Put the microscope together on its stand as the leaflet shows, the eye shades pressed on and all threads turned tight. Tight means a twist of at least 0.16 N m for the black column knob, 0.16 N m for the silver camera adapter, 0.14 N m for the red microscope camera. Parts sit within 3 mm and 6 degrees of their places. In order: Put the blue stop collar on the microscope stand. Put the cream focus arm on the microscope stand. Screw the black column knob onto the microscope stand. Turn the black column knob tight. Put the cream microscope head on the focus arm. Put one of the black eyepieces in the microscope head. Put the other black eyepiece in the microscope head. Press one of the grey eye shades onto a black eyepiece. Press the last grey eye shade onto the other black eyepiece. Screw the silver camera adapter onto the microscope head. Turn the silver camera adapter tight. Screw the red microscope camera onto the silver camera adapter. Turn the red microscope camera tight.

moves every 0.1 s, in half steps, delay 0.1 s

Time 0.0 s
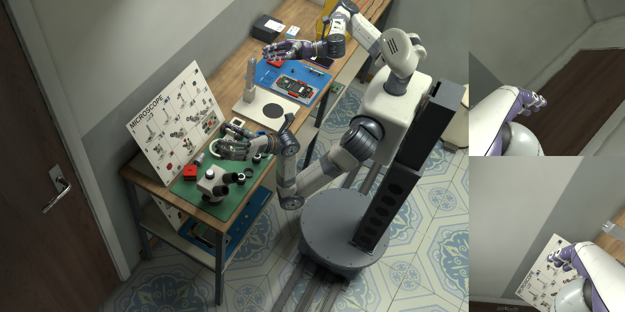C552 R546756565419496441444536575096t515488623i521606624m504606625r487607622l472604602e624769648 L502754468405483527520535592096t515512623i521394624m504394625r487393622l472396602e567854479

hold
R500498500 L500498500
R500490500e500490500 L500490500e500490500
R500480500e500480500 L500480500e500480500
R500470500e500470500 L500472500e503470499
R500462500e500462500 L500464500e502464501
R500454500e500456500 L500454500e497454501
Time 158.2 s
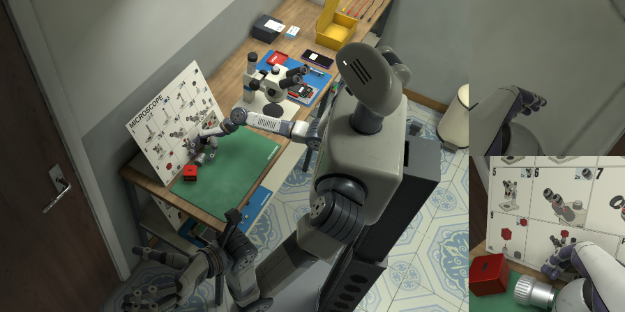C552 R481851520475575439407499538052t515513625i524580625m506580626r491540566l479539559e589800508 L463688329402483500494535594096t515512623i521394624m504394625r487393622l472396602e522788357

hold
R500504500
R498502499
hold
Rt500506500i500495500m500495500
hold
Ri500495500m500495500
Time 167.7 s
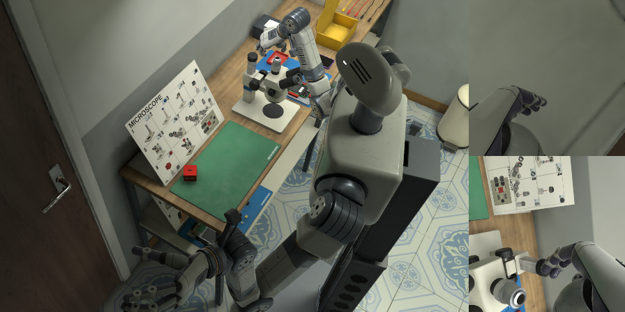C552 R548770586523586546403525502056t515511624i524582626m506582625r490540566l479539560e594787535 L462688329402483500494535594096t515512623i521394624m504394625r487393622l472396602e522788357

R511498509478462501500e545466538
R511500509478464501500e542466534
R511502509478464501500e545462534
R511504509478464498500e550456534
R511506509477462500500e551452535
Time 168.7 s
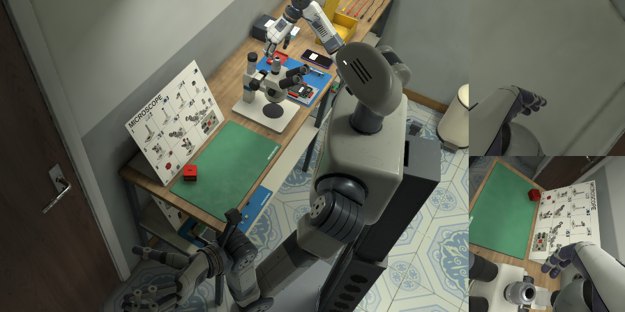C552 R552773589503598519423515438056t515511624i524582626m506582625r490540566l479539560e617765552 L463688329402483500494535594096t515512623i521394624m504394625r487393622l472396602e522788357

R503514506477464500500e520432533
R501516505479464499500e514428531
R502520504482468499500e507434527
R502520504486474501500e502448520
R502514501490486501500e500470512
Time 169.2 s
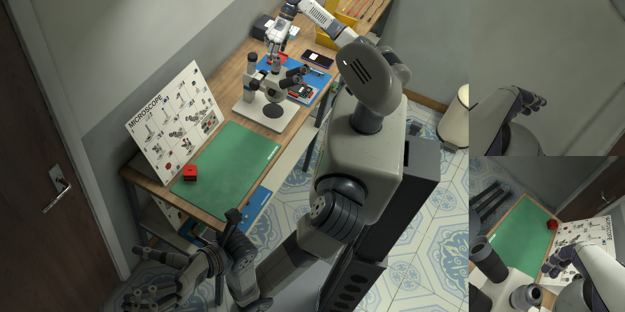C552 R552777589501600503445503417056t515511624i524582626m506582625r490540566l479539560e621749560 L463688329402483500494535594096t515512623i521394624m504394625r487393622l472396602e522788357

hold
hold
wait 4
R498500499
hold
hold
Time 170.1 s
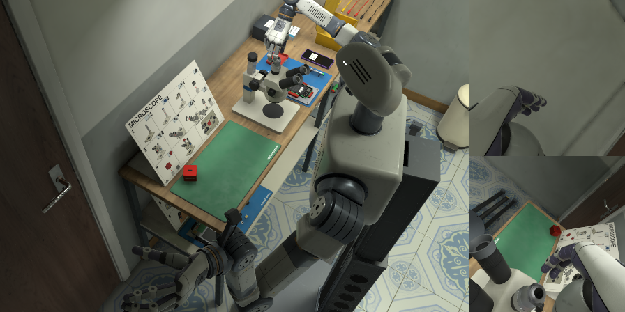C552 R552778589500600500448500415056t515511624i524582626m506582625r490540566l479539560e621745562 L463688329402483500494535594096t515512623i521394624m504394625r487393622l472396602e522788357

hold
R499520502t500501500e504494500
R499538502500498500500t500508500i500496500m500497500r500500499l500500499e509488501
R502552501t500503500i500498500r499500500l500501500e507494500
R502550501t500511499i500495499m500495499r500500499l500500499
R500544500t500498500i500500499m500499500r500500501l500500501
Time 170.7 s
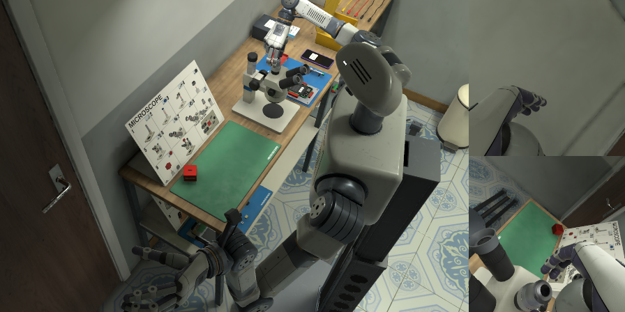C552 R552784589500600500449500414049t515516624i524580626m506580625r490540566l479539559e622744562 L463688329402483500494535594096t515512623i521394624m504394625r487393622l472396602e522788357

R499532502i500501500
R500518500
hold
hold
hold
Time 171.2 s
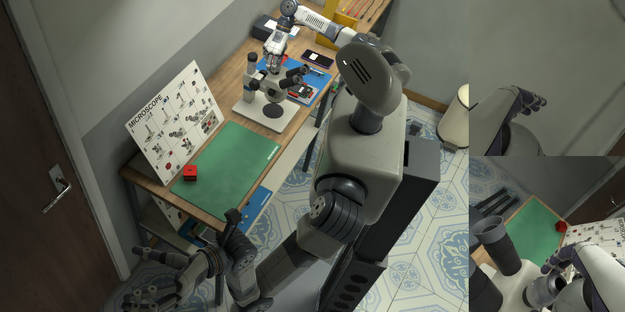C552 R552791590500600500449500414050t515514624i524580625m506579625r490540566l479539560e622746561 L463688329402483500494535594096t515512623i521394624m504394625r487393622l472396602e522788357

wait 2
Re496516495
Re487536490
Re480548486
Re476548486
Rt500505500i500495500m500496500e479538488
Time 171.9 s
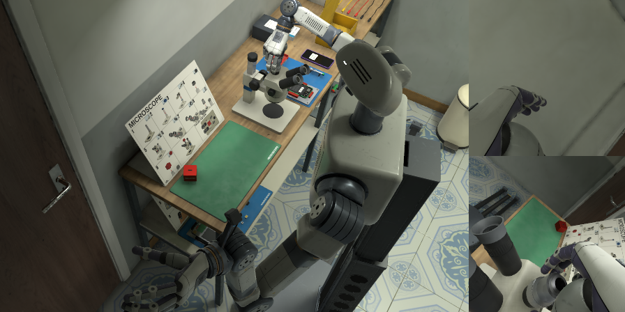C552 R552791590500600500449500414050t515514624i524580625m506579625r490540566l479539560e620752559 L463688329402483500494535594096t515512623i521394624m504394625r487393622l472396602e522788357

R500500500501502498500
R500500500501504498500t500505500i500495500m500495500
R500500500500506500500t500504500i500495500m500496500
R500500500500506500500t500504500i500495500m500496500e507496500
R500500500500506500500i500495500m500496500
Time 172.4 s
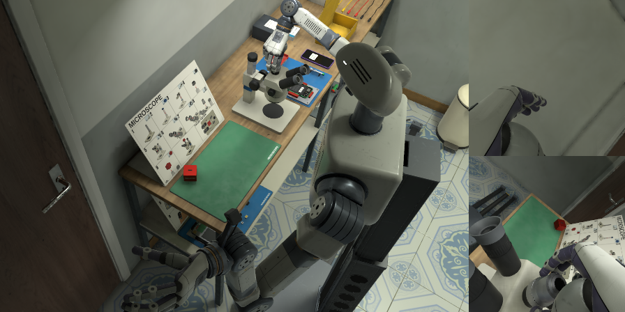C552 R552791590500600500446500416038t515520624i524573625m506573625r490540566l479539560e618757558 L463688329402483500494535594096t515512623i521394624m504394625r487393622l472396602e522788357

R500500500500504500500t500503500i500495500m500496500
R500500500500504500500t500504500i500499500m500496500
R500500500500506500500t500499500m500496500
R500500500500512500500t500503500i500497500m500499500r500500499l500500499
R500500500500520500500t501509498i499493499m500497499r500500498l500500498
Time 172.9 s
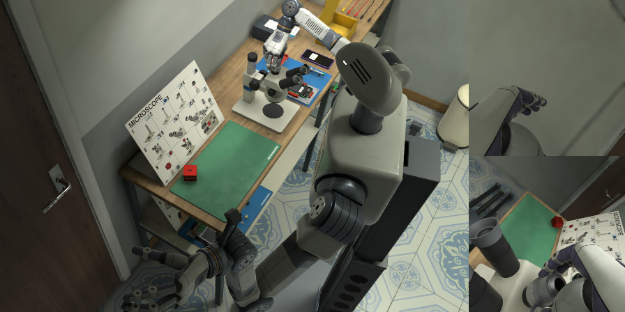C552 R552791589500600500442500418034t515521625i524571626m506569625r490540566l479539560e619757557 L462688329402483500494535594096t515512623i521394624m504394625r487393622l472396602e522788357

R500500500500532500500t501513497i499492498m500496498r500500497l501500497
R500502500500554500500m500495498r500500497
R500502500502582501500t502514497i499492498m499494498r500500497l501501497
R500500500502604501500r500500497
R500500500500616500500t502515497r500500497l500500498
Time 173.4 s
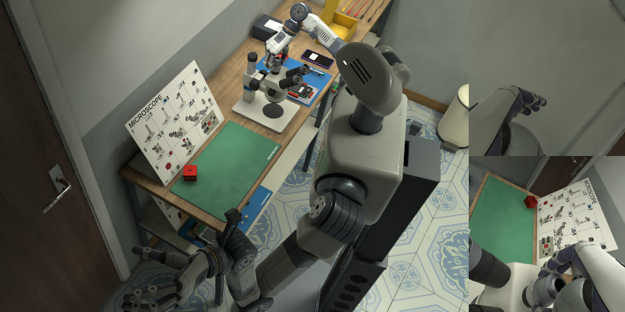C552 R552791590500600500413500451031t514522624i524569625m506568625r490540562l479540556e624763551 L463688329402483500494535594096t515512623i521394624m504394625r487393622l472396602e522788357

R500500500500616500500t503517496i499491498m500493498r500500497l500500498
R500500500500618500500t503518496i499490498l500500498
R498500499502616501500r500501497l500501498e508548444
R498502499500618500500l500501498
R498502499500618500500
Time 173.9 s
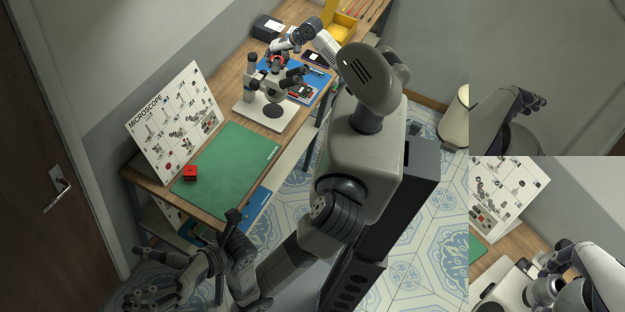C552 R552791590500600500411500545031t514523624i524568625m506568625r490540558l479540553e632776536 L463688329402483500494535594096t515512623i521394624m504394625r487393622l472396602e522788357

R498502499500618500500t504518496r499501498l500501498e451538480
R497502498501618498500
R497502498499618497500
R496500500499606497500r500502499
R496500500499580497500
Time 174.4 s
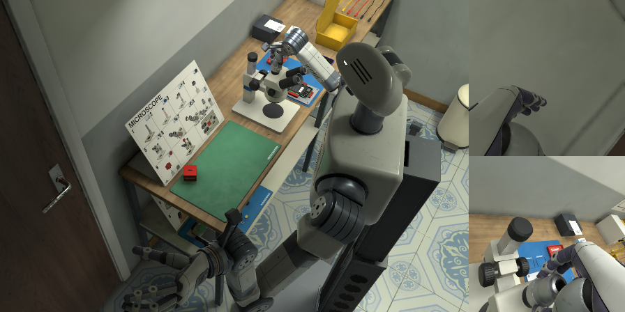C552 R553791590499600500488500599030t514523624i524568626m506568625r490541556l478542551e620785531 L463688329402483500494535594096t515512623i521394624m504394625r487393622l472396602e522788357

R496500500499552497500
R497500501499538497500t506519496i498491498
R496500502500536500500e431524480
R496500502500536500500e369550431
R496502500498540499500e347546421
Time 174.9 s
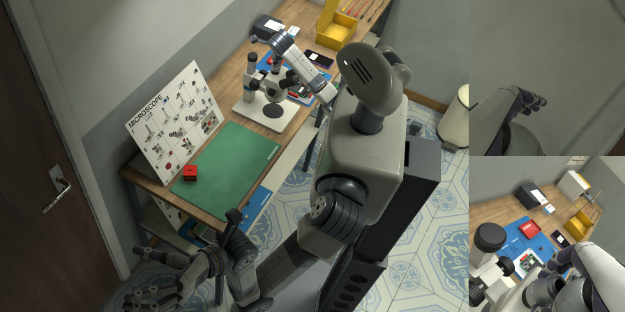C552 R553791590499600501531499595031t515522624i524568626m506567625r490543556l478542551e606788532 L463688329402482500494535594096t515512623i521394624m504394625r487393622l472396602e522788357

R496502500498558496500e334520427
R496502500498578496500e332490442
R496502500498596499500e322466451
R495502501498606499500e329440466
R495502501499614497500e338414483
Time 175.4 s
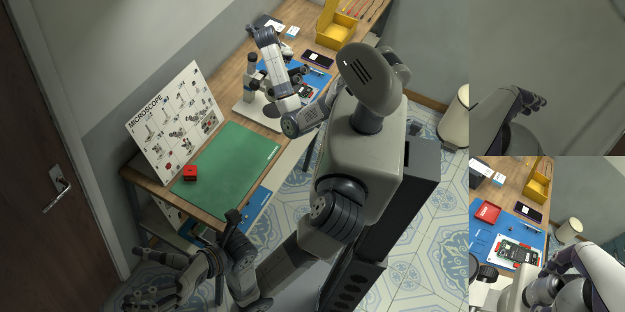C552 R553791589498600501579501561031t515522625i524568626m506568625r490543556l478542551e567792514 L463688328402483500494534594096t515512623i521394624m504394625r487393622l472396602e522788357

R495502501498618496500e353390501
R496502502498616499500e372374520
R496502502498616499500e393358539
R496502502498592499500e429380542
R496502502497552498500
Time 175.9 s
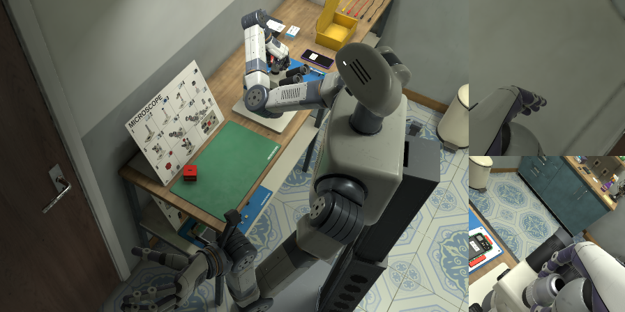C552 R552791589500600501595501469030t515523625i524568626m506568625r490543556l478542551e534767515 L462689328402483500494534594096t515512623i521394624m504394625r487393622l472396602e522788357

R496502502
hold
hold
R498502503499498502500t502514497i499492498m500495498e497494498
R498502503499496502500t500505499i500497499m500498499e491488495
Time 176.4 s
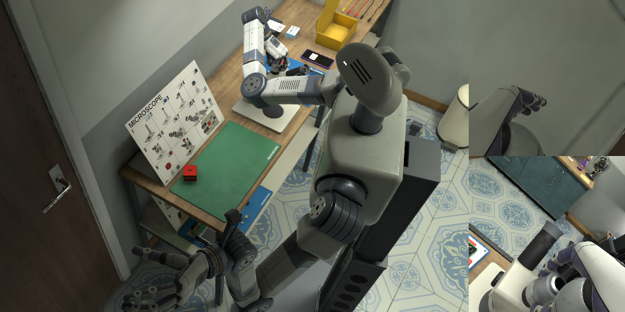C552 R552791589501600500590499456030t516523625i524569626m506568625r490543556l478542551e530758519 L463688328402483500494535594096t515512623i521394624m504394625r487393622l472396602e522788357

R498502503499492502500t500499500i500501500m500501500e488486493
R498502503500482500500t500497500i500503500m500503500e486488485
R498502503500446500500t500495500i500505500m500505500e476494453
R499500502500410500500t500493500i500509500m500509500r500498504l500499504e487530425
R498498499500386500500t499496500i500506500m500508500l500499503e523586418
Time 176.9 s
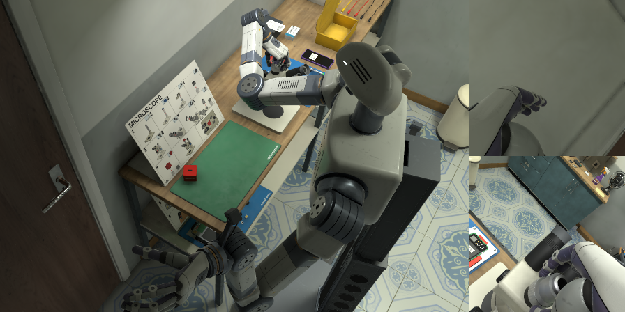C552 R552791590500600500598500478039t516519625i524573626m506572625r490543556l478542551e527755514 L463688329402483500494535594096t515512623i521394624m504394625r487393622l472396602e522788357

R499496497500378500500m500504500r500498507l501498506e569630434
R500498500501378498500l500500503e606642458
R499500502500378500500t500501500i500499500m500499500r500500504l500500503e619626475
R498502503500378500500r500500502l500500502e603592482
R497500501499378502500r500500502
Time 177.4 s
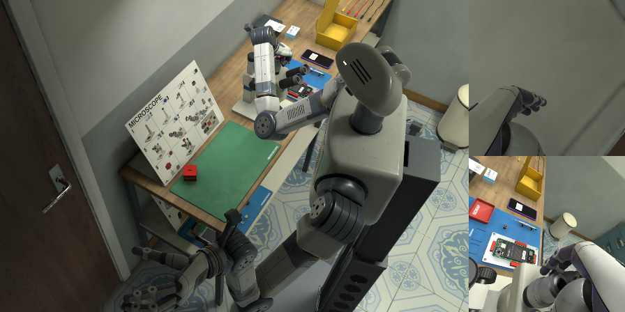C552 R552791590500600500571500570047t515516625i524577626m506578625r490541563l478540557e543782501 L463688329402483500494535594096t515512623i521394624m504394625r487393622l472396602e522788357

R498500499500378500500r500500502
R498498499500378500500l500500501e573540518
R500498500501378503500
R502498504499378502500
R502500504499378502500
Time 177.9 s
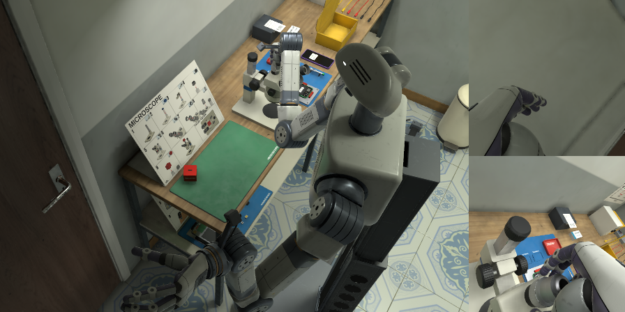C552 R552791589501600500478500597046t515517625i524577626m506578625r490541566l478540559e561794502 L462688328402483500494535594096t515512623i521394624m504394625r487393622l472396602e522788357

R501500503499378502500l501499501e595504579
R500498500498378503500e604494587
R502498501498380503500e627482596
R502498501498380503500e646466603
R502498501497378501500e655442611
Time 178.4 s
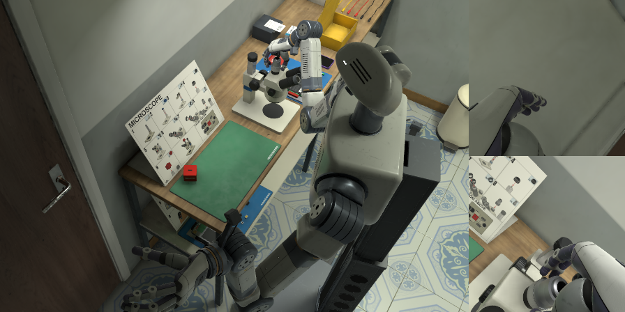C552 R552791589501600502405501532046t515517625i524577626m506578625r490541566l479539560e584794521 L462688328402483500494535594096t515512623i521394624m504394625r487393622l472396602e522788357

R502498501497378501500e643412612
R502498501496378500500e617386613
R502498501495378501500e587364612
R502498501496380500500e551350607
R501498503497382501500e515346597
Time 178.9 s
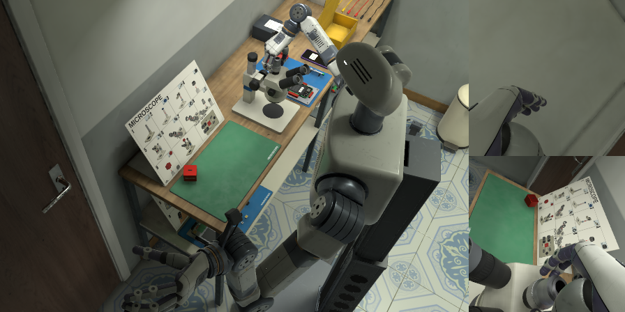C552 R552791589501600501424501435046t515517625i524577626m506578625r490541566l479539560e615773547 L463688329402482500494535594096t515512623i521394624m504394625r487393622l472396602e522788357

R502498504497388501500e475376574
R502496504497402501500
R501496503497416501500e448454529
R499498502499424502500e460452525
R501498503500428500500e467438525
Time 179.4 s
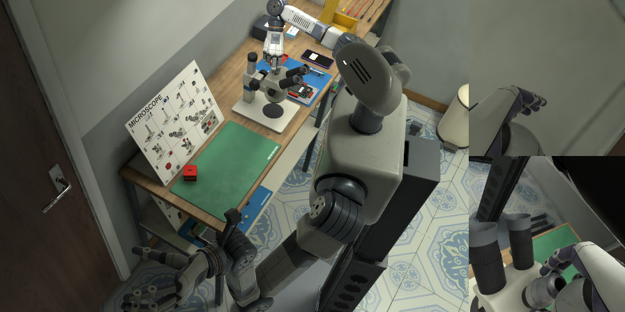C552 R552791589500600500498500400046t515517625i524577626m506578625r490541566l479539560e611748563 L462688329402483500494535594096t515512623i521394624m504394625r487393622l472396602e522788357

R503496502500432500500e473436521
R503498502500436500500e474444517
R503500499500438500500e475448515
R502502501500436500500e478456510
R502502501501432498500e476462509
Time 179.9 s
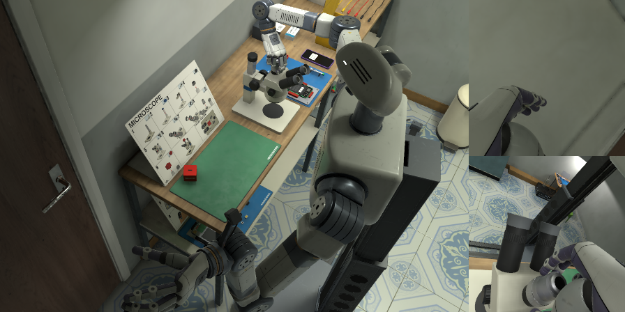C552 R552791589500600500547500412046t515517625i524577626m506578625r490541566l479539560e604734568 L463688329402483500494535594096t515512623i521394624m504394625r487393622l472396602e522788357

R501502498499430497500e481470505
R501500498499442497500
R501500498500468500500
R502502501500488500500
hold
